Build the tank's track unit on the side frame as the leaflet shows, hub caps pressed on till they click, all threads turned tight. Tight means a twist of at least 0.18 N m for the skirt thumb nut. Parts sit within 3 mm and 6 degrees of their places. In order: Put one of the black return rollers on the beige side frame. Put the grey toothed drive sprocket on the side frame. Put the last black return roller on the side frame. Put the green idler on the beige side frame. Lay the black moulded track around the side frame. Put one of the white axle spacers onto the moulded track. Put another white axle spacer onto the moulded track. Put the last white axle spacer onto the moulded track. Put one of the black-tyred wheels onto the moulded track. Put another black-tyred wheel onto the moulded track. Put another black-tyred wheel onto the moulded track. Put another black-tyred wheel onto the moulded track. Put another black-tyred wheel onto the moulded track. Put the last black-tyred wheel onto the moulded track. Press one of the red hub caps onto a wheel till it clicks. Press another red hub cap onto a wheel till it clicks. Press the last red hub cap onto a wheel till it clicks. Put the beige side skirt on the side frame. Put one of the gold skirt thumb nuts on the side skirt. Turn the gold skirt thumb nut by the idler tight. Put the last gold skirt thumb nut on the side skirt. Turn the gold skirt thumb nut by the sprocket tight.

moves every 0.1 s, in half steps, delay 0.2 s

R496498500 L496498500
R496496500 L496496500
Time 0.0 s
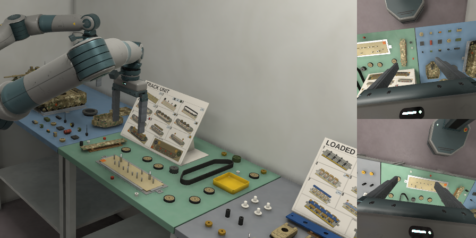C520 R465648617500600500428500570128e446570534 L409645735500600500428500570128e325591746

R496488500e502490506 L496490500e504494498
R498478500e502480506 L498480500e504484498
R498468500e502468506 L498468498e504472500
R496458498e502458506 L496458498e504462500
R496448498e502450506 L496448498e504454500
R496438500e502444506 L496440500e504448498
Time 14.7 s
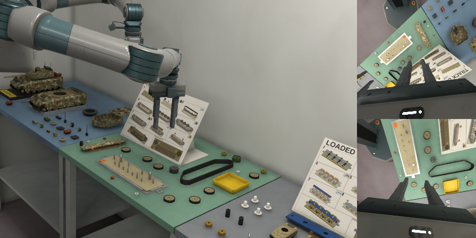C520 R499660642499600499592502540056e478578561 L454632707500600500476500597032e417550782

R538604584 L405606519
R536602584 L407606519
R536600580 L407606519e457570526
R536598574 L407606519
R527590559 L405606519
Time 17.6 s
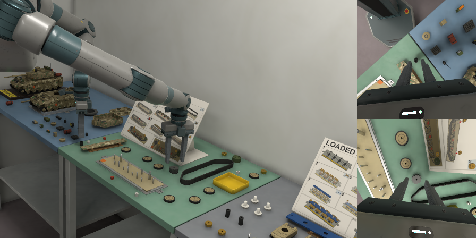C520 R511705668500600500592500540056e471603601 L403704718500600500477500597032e389597791

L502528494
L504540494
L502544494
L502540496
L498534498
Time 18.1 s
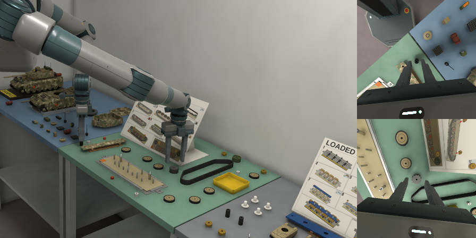C520 R511705668500600500592500540056e471603601 L404710717500600500477500597032e390600789

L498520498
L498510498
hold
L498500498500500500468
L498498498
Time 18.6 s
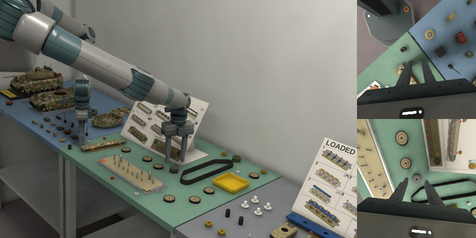C520 R511705668500600500592500540056e471603601 L404715717500600500477500597032e390603788

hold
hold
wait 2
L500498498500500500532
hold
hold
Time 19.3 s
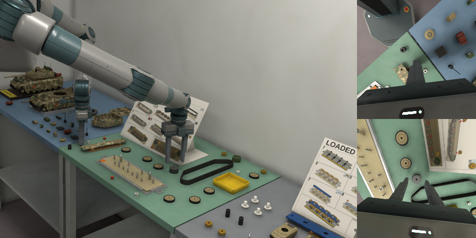C520 R511705668500600500592500540056e471603601 L404715717500600500477500597000e390603788

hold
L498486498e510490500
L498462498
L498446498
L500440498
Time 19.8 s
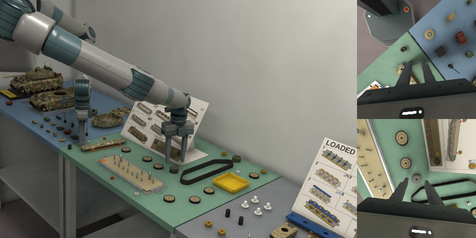C520 R511705668500600500592500540056e471603601 L404713717500600499477500597032e390602788

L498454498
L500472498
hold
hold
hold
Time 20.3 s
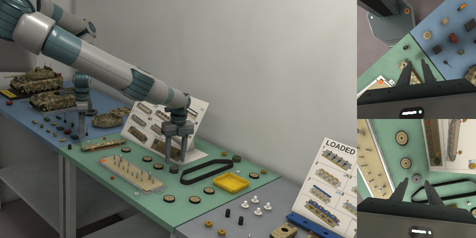C520 R511705668500600500592500540056e471603601 L404705717500600499477501597032e390597791

L498498498
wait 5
L498498498
hold
hold
L483498483
L470500467
L458500454
L453500450
L453506450
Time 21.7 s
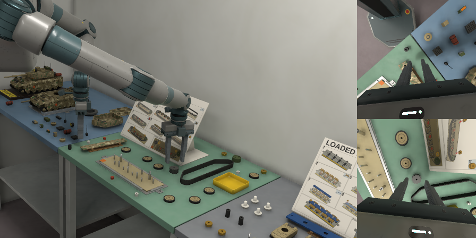C520 R511705668500600500592500540056e471603601 L401705714500600499477500597032e390600789

L458512456
L470528467
L483542483
L494548492
L496542496e505516486
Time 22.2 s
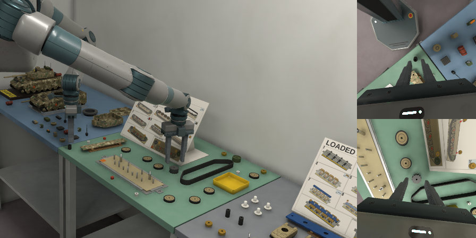C520 R511705668500600500592500540056e471603601 L393708706500600500477500597032e391609784

L500528498
hold
hold
L498500498502500500468
L498498498
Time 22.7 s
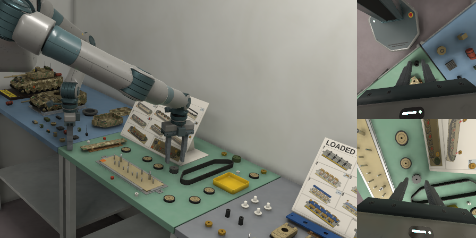C520 R511705668500600500592500540056e471603601 L393715706500600499477500597032e391612782

hold
hold
hold
hold
L498470498
L498442498
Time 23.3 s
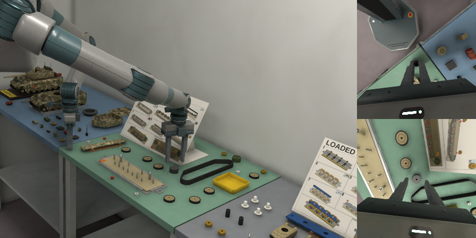C520 R511705668500600500592500540056e471603601 L393715706500600500477500597015e391612782

L500416498
L502408496
L513410489
L531418480
L560438465
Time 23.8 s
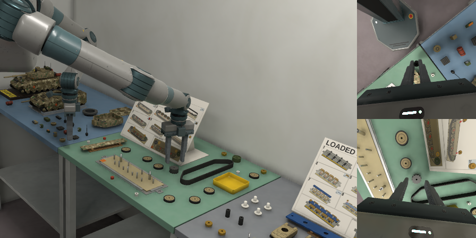C520 R511705668500600500592500540056e471603601 L394700705500600500476500597015e393606785

L588458450e586474460
L607478441e597478445
L617488434
L621494434
L621496432
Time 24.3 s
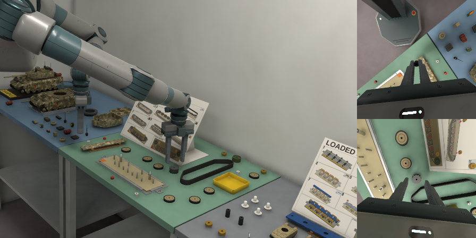C520 R511705668500600500592500540056e471603601 L411692696499600500477499597015e409601777

L621498432498500498500
L619498432
L619498434
L621496434
L619496434
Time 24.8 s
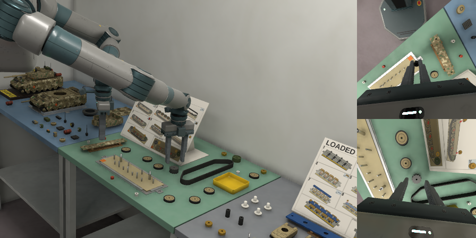C520 R511705668500600500592500540056e471603601 L437692683499600500477500597015e425599762

L613500436
R498498498 L595512445
L576526458
L549542474
L525552485
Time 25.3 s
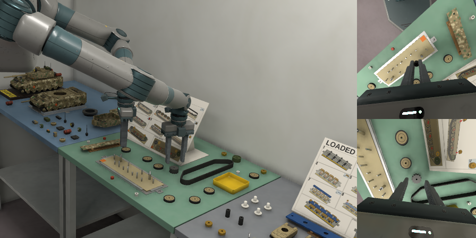C520 R511705668500600500592500540056e471603601 L459693671499600500477500597015e435598747

L510548494
L500538498
L498526500
L498518500
hold
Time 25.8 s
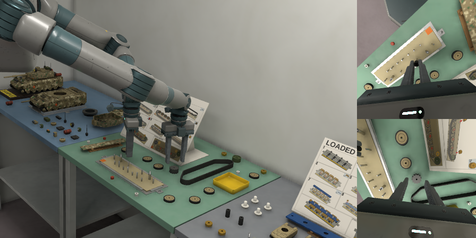C520 R511705668500600500592500540056e471603601 L463702669500600500477500597015e435603743

hold
hold
hold
hold
hold
L498498500
L498498502
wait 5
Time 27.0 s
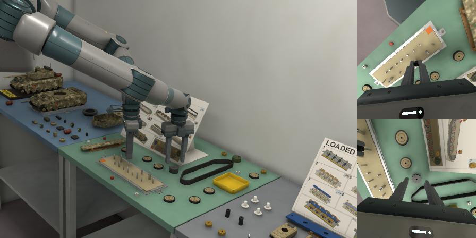C520 R511705668500600500592500540056e471603601 L463704669500600500477500597015e434604743

hold
R498512498 L498504500
R498526498 L498508500
R496538500 L496514500
R498540500 L498516500
R498536500500500498500 L498518500
R498530498 L498518498
R496518500
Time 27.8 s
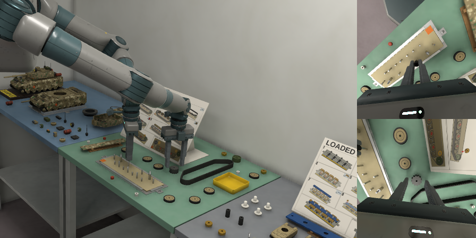C520 R512711668499600500592501540056e468607604 L463706670500600500477500597015e434606742

hold
hold
R498498498
R498498498500500500460
R498498498500500500460
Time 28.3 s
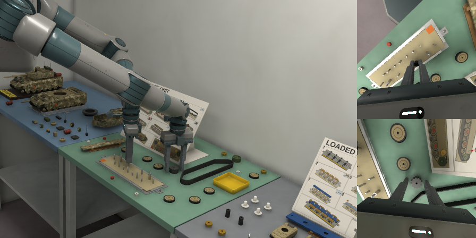C520 R511714668500600500592500540056e467608606 L463708669500600500477500597015e434607741

R498498498500500500460
R498496498500500500490
R498496498500500500490
R496496498500500500490
hold
hold
R498498498
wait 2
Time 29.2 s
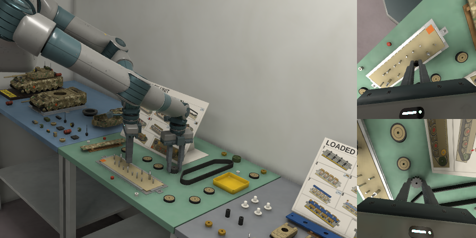C520 R511714668500600500592500540037e467608606 L463708669500600500477500597015e434607741

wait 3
L498506500
L498512500
L498518500
L498518500
L498514500
L498508500500500500510
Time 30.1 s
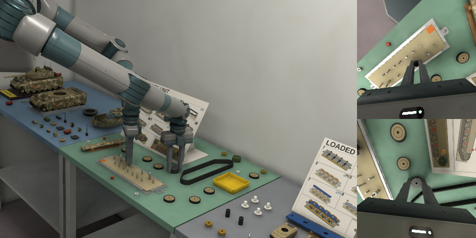C520 R511715668500600500592500540037e467608606 L463711669500600500477500597015e433608741

L498504498500500500507
hold
hold
L498494500
L498468500
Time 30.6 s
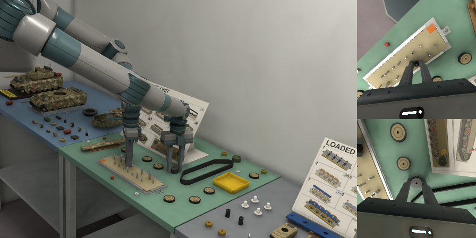C520 R511715668500600500592500540037e467608606 L463713669500600500477500597022e433609740

L498440502
L496418508
L495410518500500500518
L486418545
R498492500 L480432575
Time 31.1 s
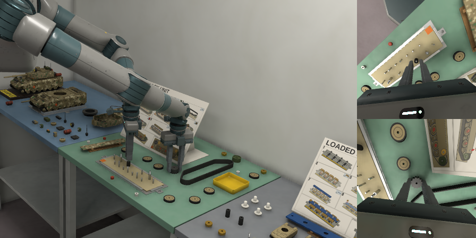C520 R511715668500600500592500540037e467608606 L463701670500600500477500597029e434602745

R498470500 L473454605
R498442500 L470472624
R496420500 L467482632
R492410500500498500500 L465488634
R478412501500490500500 L465488636e427460598
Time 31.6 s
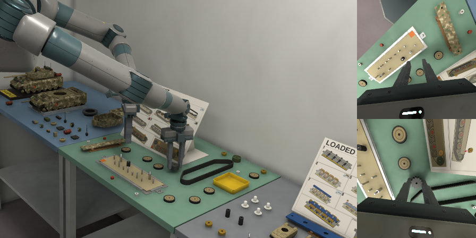C520 R511707668501600500592500540037e470605602 L458692691500600499477501597040e426594764

R458420506500480502500 L467488636
R427440514500462502500 L467486636
R399462519500448502500 L465488636
R381480526500436500500 L467488634
R371490526500432502500 L468488628502500500500
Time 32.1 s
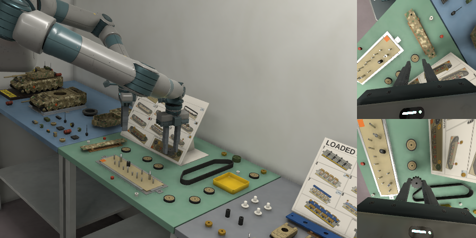C520 R501693671501600500583499556037e475597594 L451690720500600499477501597040e408585784

R369496527500430502500 L473490607
R367498527500430502500 L478492585
R367500527500430502500 L487494551
R369498527500430502500 L493496524
R369498527498430502500
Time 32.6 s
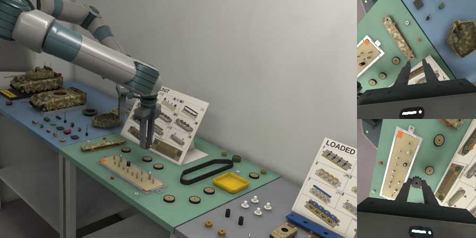C520 R475692677501600500545499589037e475597596 L446688742500600500477500597040e393580795

R375500524498434500500
R389510522500442500500
R411524516500454500500
R440538511500468502500
R466548504
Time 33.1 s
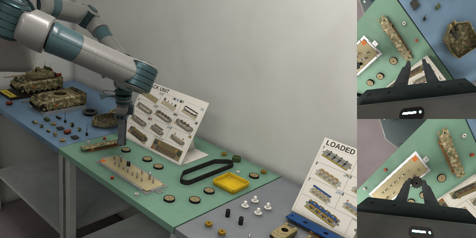C520 R450694682501600500502500600037e472598605 L445688743500600500477500597040e392580795

R486544501
R494536498
R496526498
R498516498
hold
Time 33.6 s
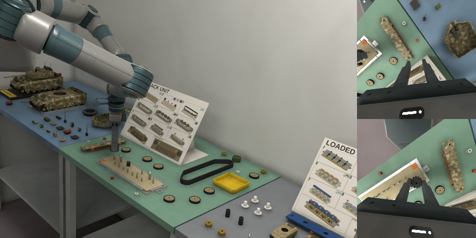C520 R446702682500600499495501600037e469604607 L445688743500600500477500597040e393580795

hold
hold
hold
hold
hold
L498498496
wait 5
R500502500
R500506500
R500510500
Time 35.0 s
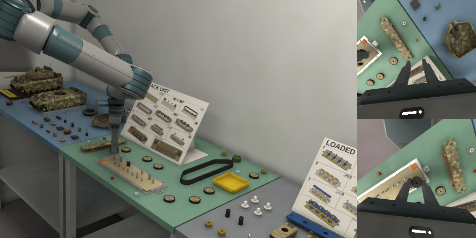C520 R446704683500600500495500600037e469604607 L445688742500600500477500597040e393580795

R500512498
R500514498
R498514498
R498510498
hold
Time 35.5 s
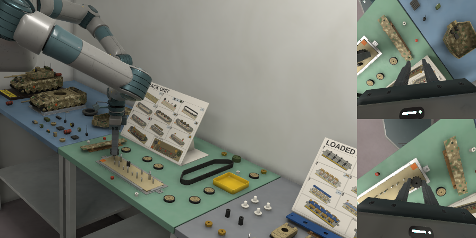C520 R447706683500600500495500600037e468606608 L445688742500600500477500597040e393580795

hold
hold
R500508496
R500516496
R498522498
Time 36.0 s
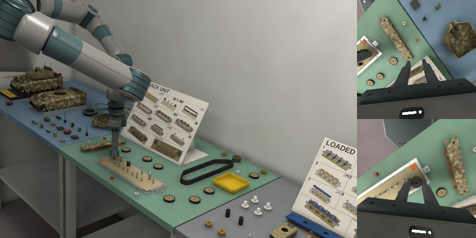C520 R447708683500600500495500600037e468606608 L445688742500600500477500597040e393580795

R498522498
R498516498
R498510498500498500510
R500504498500498500509
hold
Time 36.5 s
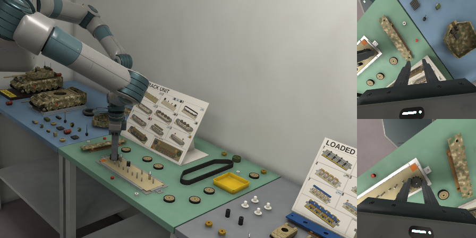C520 R447712683500600499494501600038e466609608 L445688742500600500477500597040e393580795

hold
R498494498
R498474498
R498452498
R498434498
R498424498
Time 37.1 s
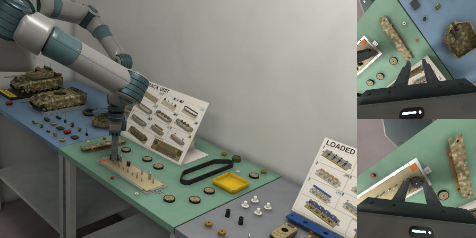C520 R447710683500600499494501600046e467607608 L445688742500600500477500597040e393580795

R500418498
R498416498
R498422498
R498436496500500500500
R498458496
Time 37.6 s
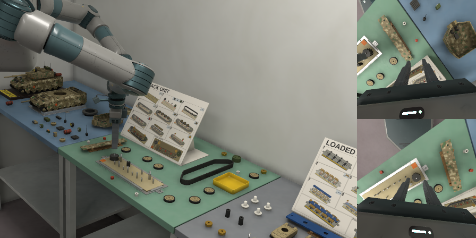C520 R447694683500600500494500600046e472598607 L445688742500600500477500597040e393580795

hold
hold
hold
hold
B500500495
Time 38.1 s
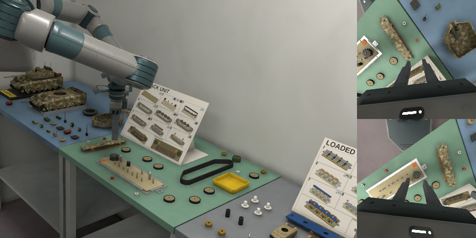C520 R447688683500600500494500600046e473595606 L445688742500600500477500597040e393580795

B500500482
B499500465
B499499450
L500496494 B499499442
B499500442
B499500448
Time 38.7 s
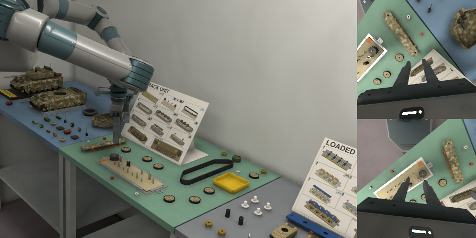C520 R451688670500600499506501600046e467595588 L457688729500600500489500599040e414580786

B500499461
B500500479
hold
hold
hold
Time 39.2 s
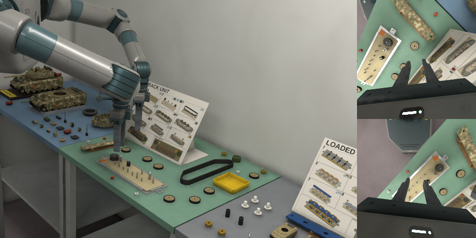C520 R454688654500600500520500598046e460595574 L468688712500600500503500600040e431580777

hold
hold
R478480497 L505474516500478500492
R458460500 L512450539500456500500
R434438503 L519422563500432500500
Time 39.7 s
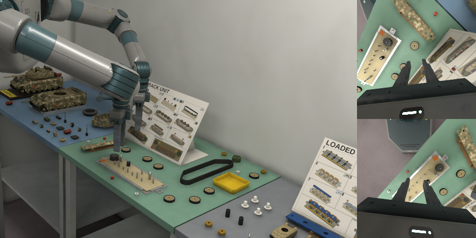C520 R454688655500600500520500598046e460595574 L468688712500600500502500600040e431579778

R420426504 L524408575500420500500
R416420502 L526398581500412500500
R420422500 L528396583500408500500
R432434497 L528394583500406500500
R446448499500500500500 L530396583500406500500e459454530
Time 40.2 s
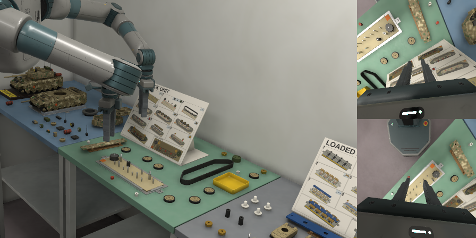C520 R440675655500600500520500598046e462590575 L473671727500600500453500588032e420571787

R464468498 L530400585500408500500e463456526
R480484499 L532406588500408500500
L533420596502408500500
L535432604502406500500
L538450610502406500500
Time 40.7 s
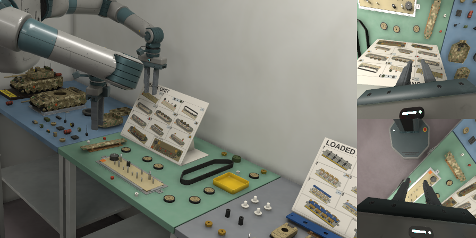C520 R432667655501600500520500598046e463588578 L480651745500600499408501539032e411562793

L540462618500406500500
L542472622500408500500
L544480624500408500500e506490498
L542500620502412500500e516500491
L537524608502420500500e527508487
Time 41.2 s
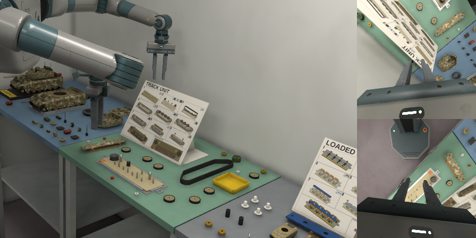C520 R432666655500600500520500598046e463588578 L488642769500600499404500472032e408560795

L526560579502442500500
L514590545504466498500
L505608520504484498500
L500618506
L498620500
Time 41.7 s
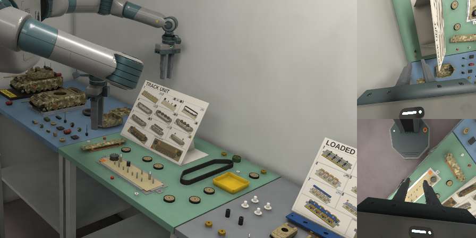C520 R432667655500600500520500598046e463587577 L495652788499600499427499432032e412564793

L498620498
L498620498
L498620498
L498620498
L496616498e536562460
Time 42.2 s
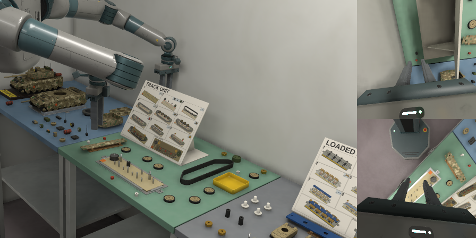C520 R432666655500600500520500598046e463587577 L495677788499600500428500431032e418575788

L496602498
L498582498
L498558498
L496538498
L498520498
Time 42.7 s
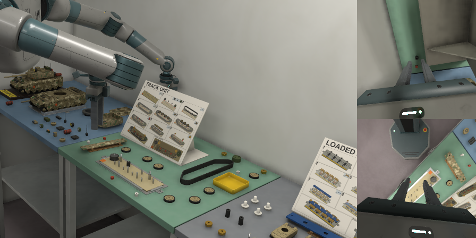C520 R432667655500600500520500598046e463587577 L495700788500600500428500431032e424586781

L496512496
hold
L498500498
hold
hold
